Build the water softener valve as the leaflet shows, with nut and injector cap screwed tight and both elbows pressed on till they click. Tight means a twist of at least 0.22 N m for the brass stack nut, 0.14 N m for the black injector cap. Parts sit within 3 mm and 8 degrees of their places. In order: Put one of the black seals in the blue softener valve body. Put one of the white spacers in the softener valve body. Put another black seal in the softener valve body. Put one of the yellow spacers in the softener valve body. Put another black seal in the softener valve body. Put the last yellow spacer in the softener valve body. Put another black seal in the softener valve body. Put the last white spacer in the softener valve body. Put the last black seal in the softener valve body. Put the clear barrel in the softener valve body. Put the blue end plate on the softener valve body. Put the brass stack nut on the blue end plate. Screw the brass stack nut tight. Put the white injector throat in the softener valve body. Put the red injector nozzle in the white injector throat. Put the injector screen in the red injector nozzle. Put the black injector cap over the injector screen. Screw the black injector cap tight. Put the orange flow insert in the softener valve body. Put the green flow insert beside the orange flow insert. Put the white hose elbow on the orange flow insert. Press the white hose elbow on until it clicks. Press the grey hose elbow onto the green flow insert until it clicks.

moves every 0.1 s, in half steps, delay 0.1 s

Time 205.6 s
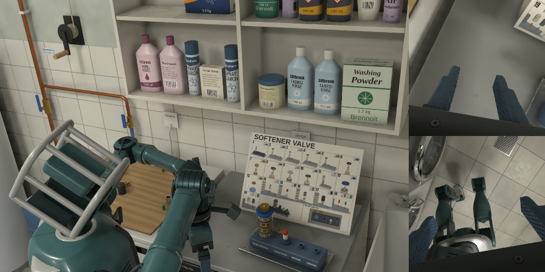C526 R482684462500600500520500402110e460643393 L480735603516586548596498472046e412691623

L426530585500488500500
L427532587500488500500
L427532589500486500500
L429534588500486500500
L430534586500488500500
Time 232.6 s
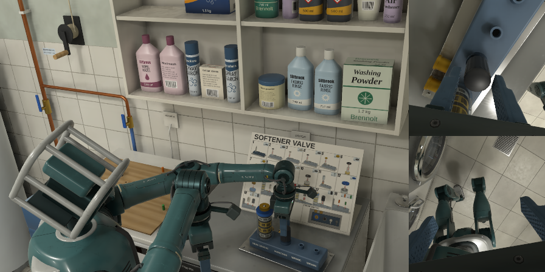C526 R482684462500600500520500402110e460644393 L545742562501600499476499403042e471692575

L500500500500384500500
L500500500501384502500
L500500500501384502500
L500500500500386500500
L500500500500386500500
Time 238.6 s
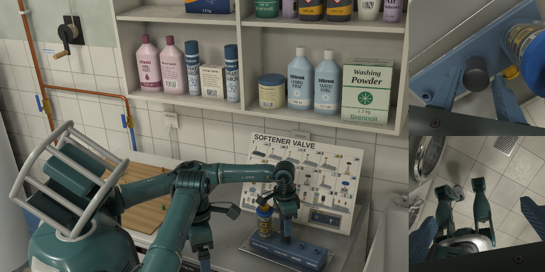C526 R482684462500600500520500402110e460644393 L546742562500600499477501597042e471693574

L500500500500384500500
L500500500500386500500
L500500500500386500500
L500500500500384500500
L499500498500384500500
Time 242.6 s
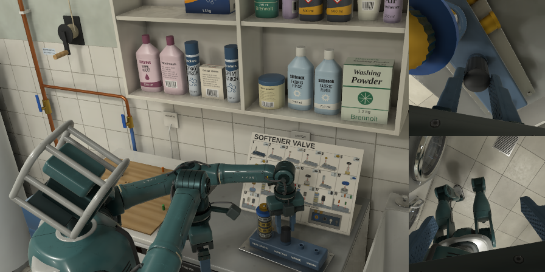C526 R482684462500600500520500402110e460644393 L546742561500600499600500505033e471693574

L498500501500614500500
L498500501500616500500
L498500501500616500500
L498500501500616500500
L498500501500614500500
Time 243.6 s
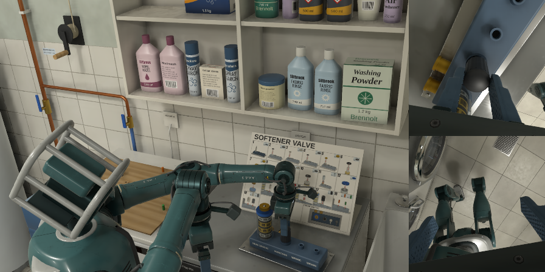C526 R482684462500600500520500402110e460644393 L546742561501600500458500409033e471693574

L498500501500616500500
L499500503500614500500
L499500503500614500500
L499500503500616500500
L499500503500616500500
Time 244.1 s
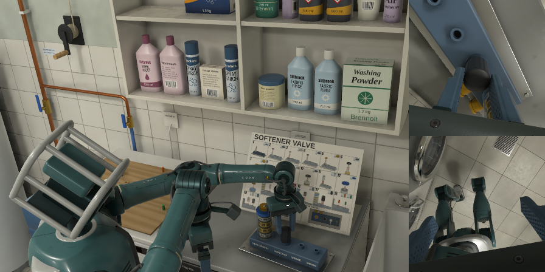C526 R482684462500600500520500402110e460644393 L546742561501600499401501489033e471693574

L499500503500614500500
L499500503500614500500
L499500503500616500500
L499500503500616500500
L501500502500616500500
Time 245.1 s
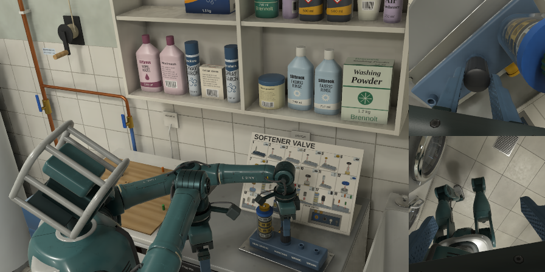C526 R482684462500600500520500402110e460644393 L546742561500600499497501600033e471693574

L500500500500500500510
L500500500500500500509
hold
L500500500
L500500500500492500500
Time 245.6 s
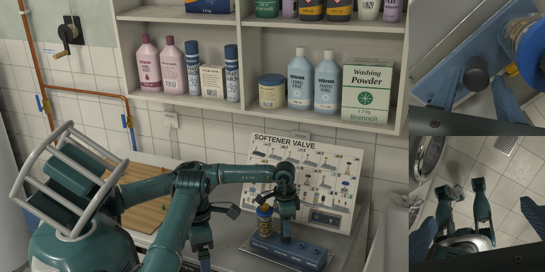C526 R482684462500600500520500402110e460644393 L546742562500600499497501600042e471693574

L500500500500456500500
L500500500500418500500
L500500500500396500500
L500500500500392500500
L500500500500392500500
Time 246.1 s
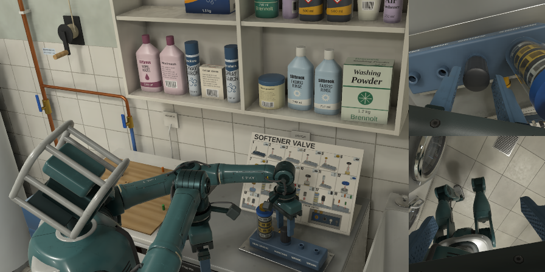C526 R482684462500600500520500402110e460644393 L546742562500600499443501582042e471693574

L500500500500392500500
L500500500500392500500
L500500500500392500500
L500500500500392500500
L500500500500390500500
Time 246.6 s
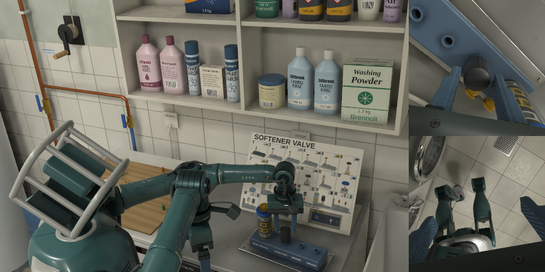C526 R482684462500600500520500402110e460644393 L546742562500600500400500499042e471693574

L500500500500392500500
L500500500500392500500
L500500500500392500500
L499500498500392500500
L499500498500392500500
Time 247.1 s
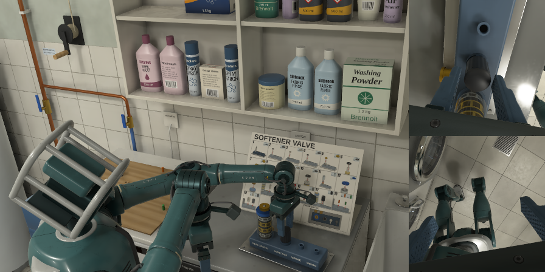C526 R482684462500600500520500402110e460644393 L546742562500600500444500417042e471693574

L500500500500392500500
L501500502500392500500
L500500500500392500500
L500500500500392500500
L500500500500390500500
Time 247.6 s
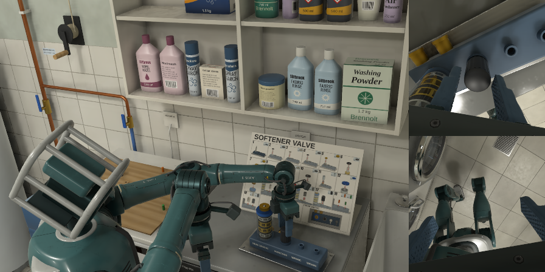C526 R482684462500600500520500402110e460644393 L546742561501600500536499407042e471693574

L500500500500390500500
L500500500498400501500
L500500500498436501500
L498500501500474500500
hold
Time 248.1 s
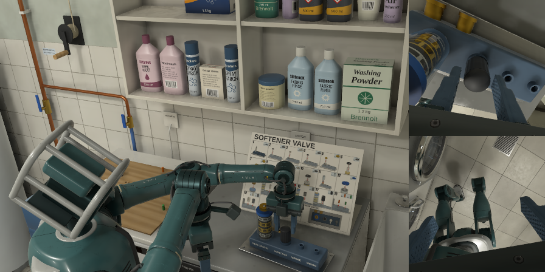C526 R482684462500600500520500402110e460644393 L546742562501600499591499459042e471693574

L500500500500500500486
hold
hold
hold
hold
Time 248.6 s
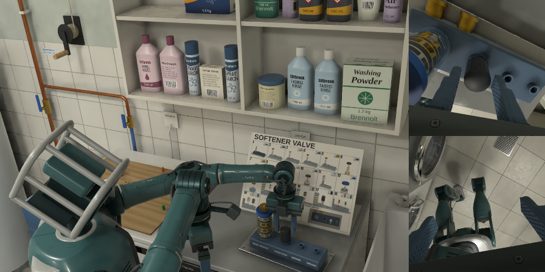C526 R482684462500600500520500402110e460644393 L546742562501600499592499460041e471693575

hold
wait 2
L498500501501506502494
L498500501500538500500
L498500501500572500500
L498500501500590500500
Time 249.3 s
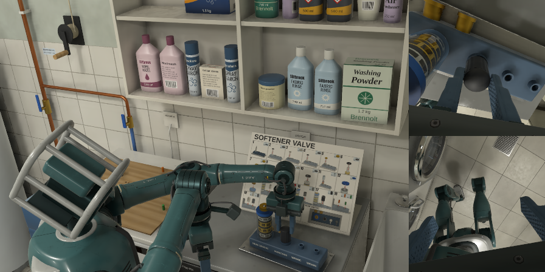C526 R482684462500600500520500402110e460644393 L546742561501600499587499450033e471693575

L498500501500596500500
L498500501502596499500
L498500501502596499500
L498500501500594500500
L498500501501594502500
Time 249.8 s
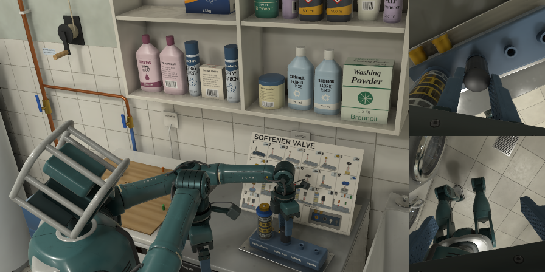C526 R482684462500600500520500402110e460644393 L546742561501600499522499403033e471693575

L498500501500582500500
L498500501500568500500
L498500501500560500500
L498500501500558500500
L498500501500558500500
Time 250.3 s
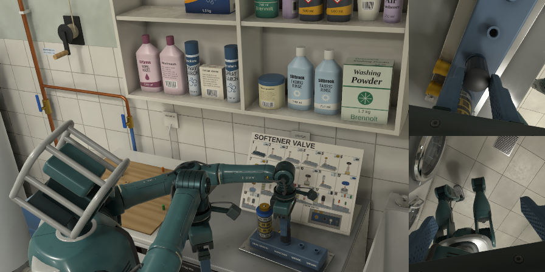C526 R482684462500600500520500402110e460644393 L546742561501600499455499411033e471693575

L498500501500558500500
L498500501502558499500
L498500501502558499500
L498500501500558500500
L498500501500558500500
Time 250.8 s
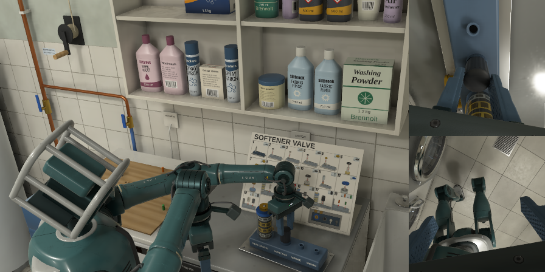C526 R482684462500600500520500402110e460644393 L546742561501600499417500444033e471693575

L498500501500558500500
L498500501502560499500
L498502501502560499500
L500500500500486500500
hold
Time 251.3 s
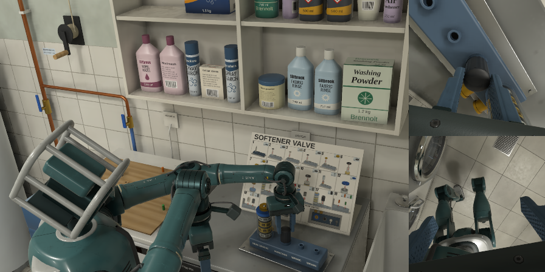C526 R482684462500600500520500402110e460644393 L546742561501600499400501492033e471693575

hold
hold
hold
L498500501500506500500
L498500501500512500500
hold
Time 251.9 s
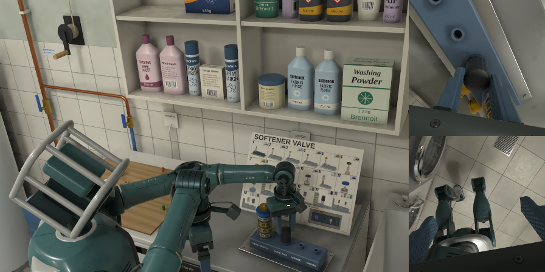C526 R482684462500600500520500402110e460644393 L546742561501600499403500478032e471693574

L500500500500506500500
hold
hold
L498500501500502500510
hold
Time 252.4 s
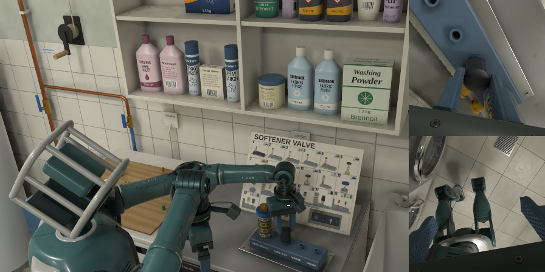C526 R482684462500600500520500402110e460644393 L546742561501600499402500482032e471693574

hold
hold
hold
hold
L500468500
L500434500
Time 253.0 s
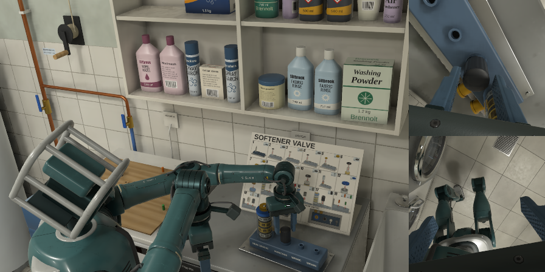C526 R482684462500600500520500402110e460644393 L545742561500600499402500482042e471693575

L500410500
L494408506498498501491
L478410529496488499500
L459422553496478499500
L441446574493470498500
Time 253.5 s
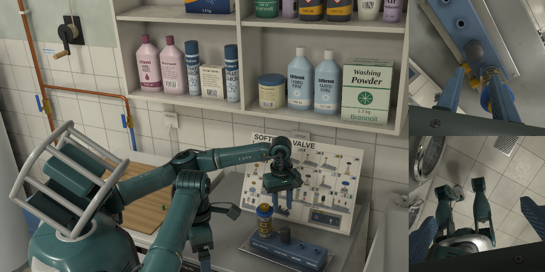C526 R482684462500600500520500402110e460644393 L542720565501600497403500477033e470683574

L434466583490466497500
L430484590490462497500
L430492590490462497500
L429502588490462497500
L429506588492462496500
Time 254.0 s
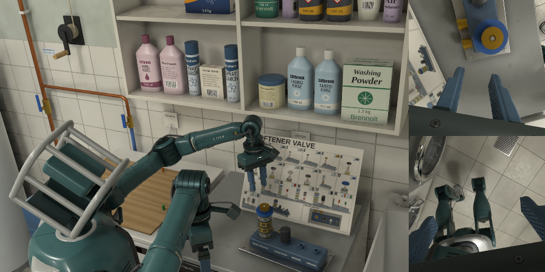C526 R482684462500600500520500402110e460644393 L525713587507599491415501448033e453682600

L430510590492464496500
L432512590492464496500
L432516590494462494500
L430518590494462494500
L430520590494464494500
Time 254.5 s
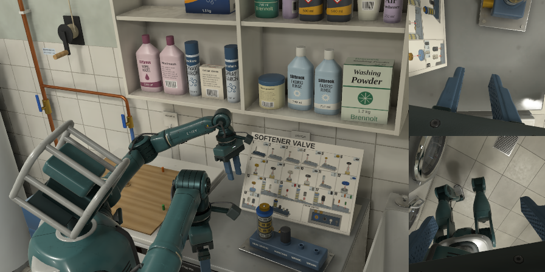C526 R482684462500600500520500402110e460644393 L507716610516598488437501422033e431688617

L434520589495464493500
L432522592497464492500
L432524592497464492500
L432524592495464491500
L432526590497464491500
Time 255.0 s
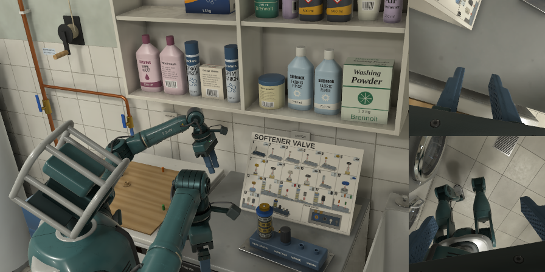C526 R482684462500600500520500402110e460644393 L489722634526596491465500406033e407693624

L432526592499464492500
L432528592499464492500
L434530591499464492500
L432532592499462492500
L432532590499464492500
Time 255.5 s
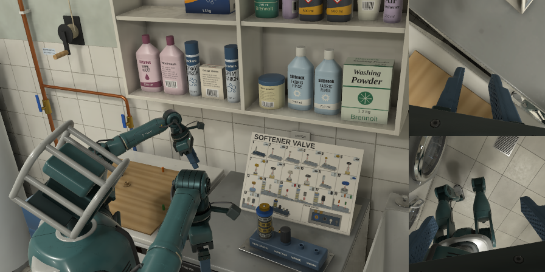C526 R482684462500600500520500402110e460644393 L472729657535594499497500400033e389695624

L432532590501464491500
L432534592503464490500
L432536592503464490500e471506495
L432538592504464492500e479506495
L432538590504466492500e489506498
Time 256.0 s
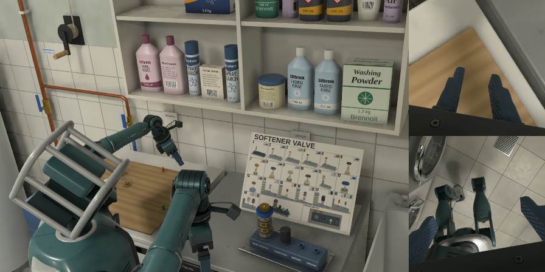C526 R482685462500600500520500402110e460644393 L454738681541590512530499404033e379695622

L434540589504466492500
L433544587504466492500
L440544578504468494500
L450542568504474494500
L464538549503480497500
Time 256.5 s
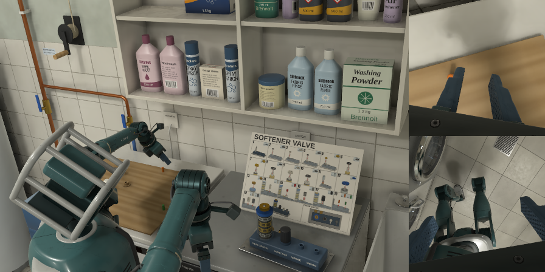C526 R482684462500600500520500402110e460644393 L437749703541587527556499417033e379696622

L476534534504486499500
L487522517
L496508506502498499500
hold
hold
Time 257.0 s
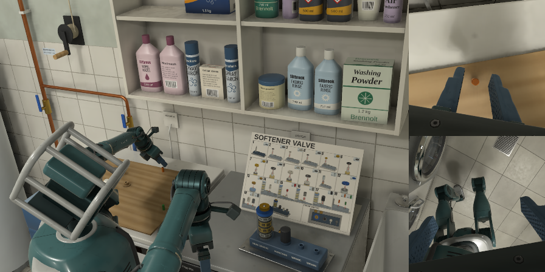C526 R482684462500600500520500402110e460644393 L433755709540586532563499422033e382697623

Re503488497 L500508500e509488501
L500518500
L502522499501502502500
L499524498
L502512499
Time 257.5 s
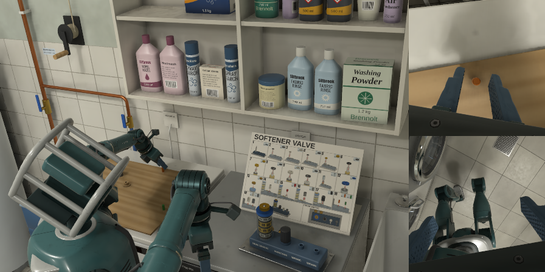C526 R482685462500600500520500402110e460643392 L433758709540586531562500422033e384696623

hold
L500500500
L500500500500500500474
hold
hold
hold
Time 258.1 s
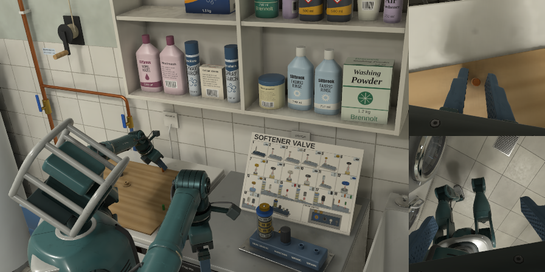C526 R482684462500600500520500402110e460643393 L433760709540586531562500421019e384696623

hold
hold
hold
L498500501500500500497
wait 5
L504474492
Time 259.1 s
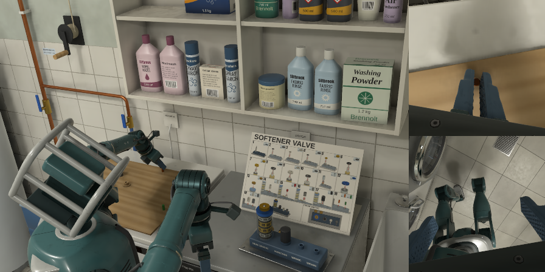C526 R482684462500600500520500402110e460643393 L433760709540586531562500421009e384696623

L510450481497498499500
L523440456
L536448428500498500500
L545456410500498500500
L549464404500496500500
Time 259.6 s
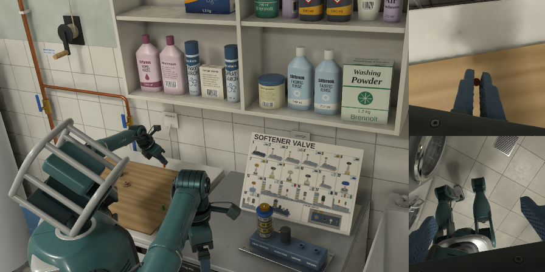C526 R482684462500600500520500402110e460643393 L437749700539586531563499422009e374693621

L551470404
L553472403499496498500
L551474404
L550476402498496501500e495500498
L552478401
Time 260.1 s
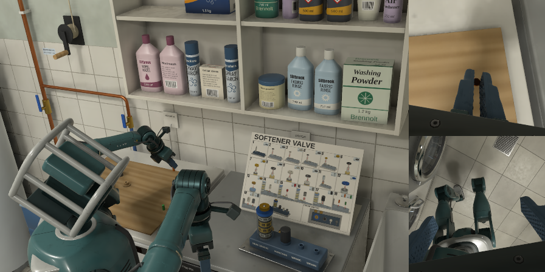C526 R482684462500600500520500402110e460643393 L450740676539586534566500425009e365689617

L555480402498498501500
L555482402497496499500
L555480402
L555480402500496500500
L555482402
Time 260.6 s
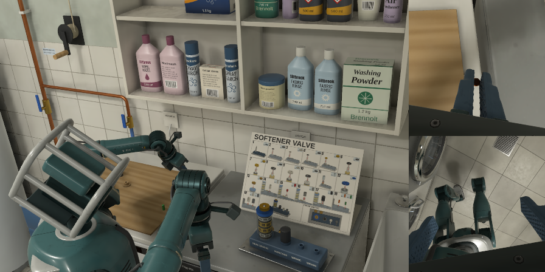C526 R482684462500600500520500402110e460643393 L464735651538586534568499427009e369690618

L555484404500496500500
L556484406
L557486404498496501500
L557486404
L560486405500496500500e603520510
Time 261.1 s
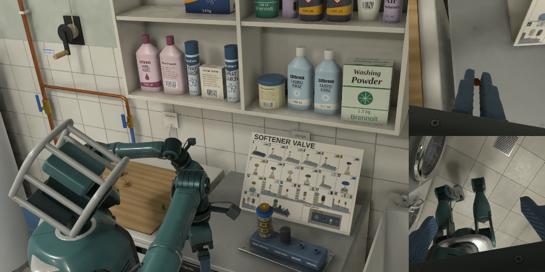C526 R482684462500600500520500402110e460643393 L478730626536586535570499429009e386694624

L560486405e611516501
L561488407500496500500e613510494
L561490407500496500500e617510482
L561490407500496500500
L562492406
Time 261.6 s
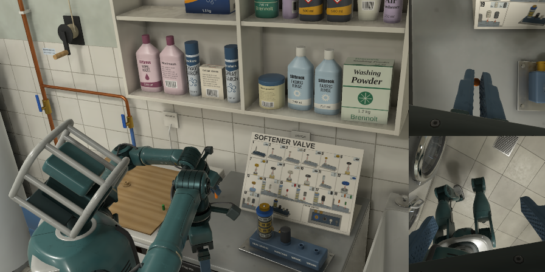C526 R482684462500600500520500402110e460643393 L494727601535586537573499432009e415698623

L565494407500496500500
L566496409e603480449
Re500502500 L566498411500496500500e593458444
L569496412499496498500e584452439
L571500413499496498500e583464428
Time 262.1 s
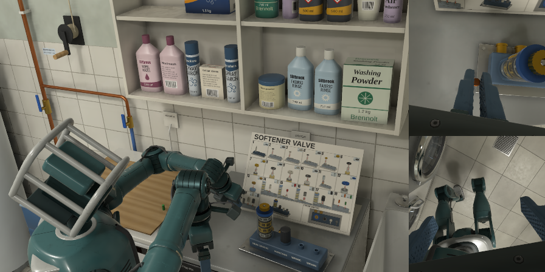C526 R482684462500600500520500402110e460643393 L511725577534586538575499434009e443695611

L575502417500496500500e578478422
L578508422e573492417
L582512425499498498500e565498414
L585520434499496498500
L589528445
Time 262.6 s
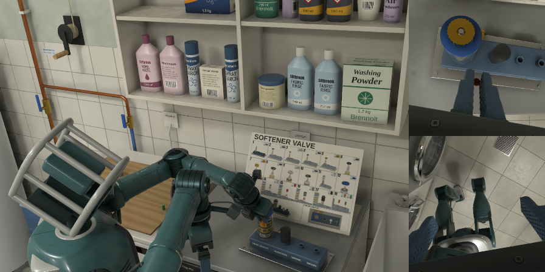C526 R482684462500600500520500402110e460643393 L531726556532586539578499437009e463689590

L592542468500498500500
L589552494499498498500
L574554518
L554550534499500498500
L535544534
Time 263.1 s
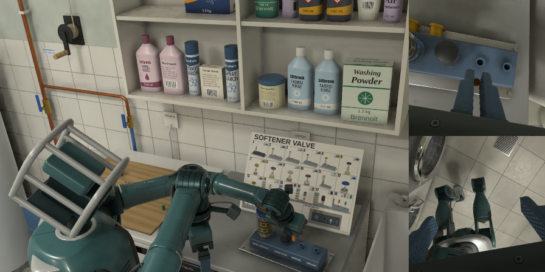C526 R482684462500600500520500402110e460643393 L553737549531586540580499439009e473693569

L520540527
L510524516
hold
hold
L500502500
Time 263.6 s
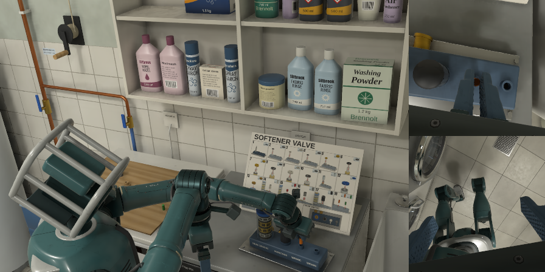C526 R482684462500600500520500402110e460643393 L558744555531586540579499439009e474697567

hold
L500504500
L502506499501500502500
L502508499
L500508500
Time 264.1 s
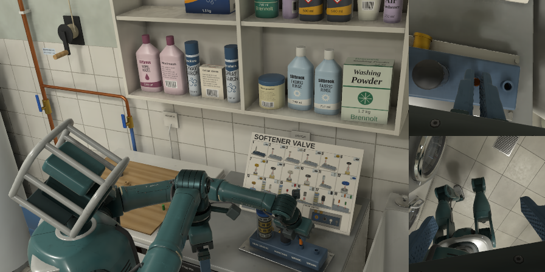C526 R482684462500600500520500402110e460643393 L558745555531586540579499439009e474697567

L500510500
L500510500
L500510500
L500510500
L500510500
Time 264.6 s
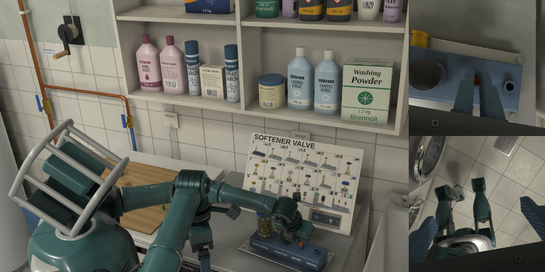C526 R482684462500600500520500402110e460643393 L558747555531586540579500439009e474699566

L500510500
hold
hold
L500504500498500501512
hold
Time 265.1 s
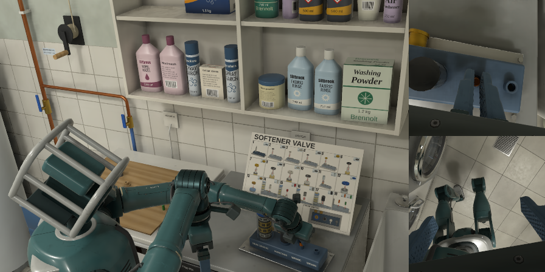C526 R482684462500600500520500402110e460643393 L558749555531586540579500439009e474699566

L501502502500500500500
hold
hold
hold
L473488482500500500512
L444476469500498500500
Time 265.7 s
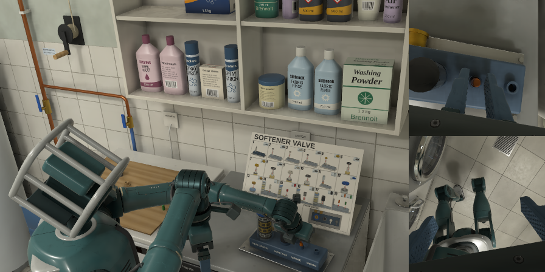C526 R482684462500600500520500402110e460643393 L558749555531587540579499439021e474700566

L416470477500496500500
L400472499500492500500
L393478523500490500500
L391484538500490500500
L393490552499490503500
